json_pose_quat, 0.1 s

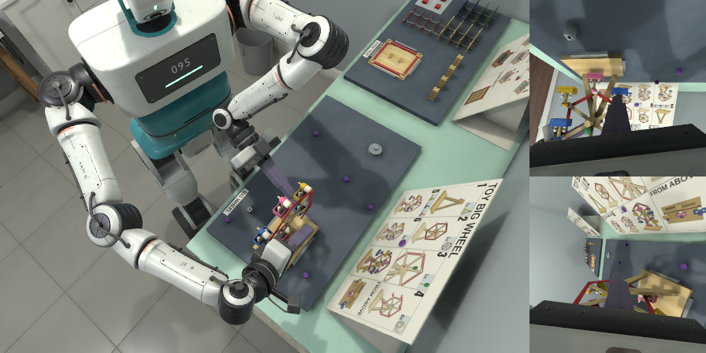R 570 27 187, -20 84 -50, 12 -48 -87, 0. L 454 73 138, 87 10 -49, -20 96 -17, 0. Base. Camera 744 -178 972, -39 24 -89, 60 80 -5
{"right": {"position": [0.570, 0.027, 0.187], "rotation": [0.497, -0.859, -0.105, 0.058], "gripper": 0.000}, "left": {"position": [0.454, 0.073, 0.138], "rotation": [0.506, -0.132, 0.852, -0.020], "gripper": 0.000}, "base": [0.000, 0.000, 0.000]}

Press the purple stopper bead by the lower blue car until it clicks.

{"right": {"position": [0.565, 0.027, 0.185], "rotation": [0.496, -0.859, -0.109, 0.064]}, "left": {"position": [0.464, 0.077, 0.139], "rotation": [0.511, -0.134, 0.849, -0.019]}}
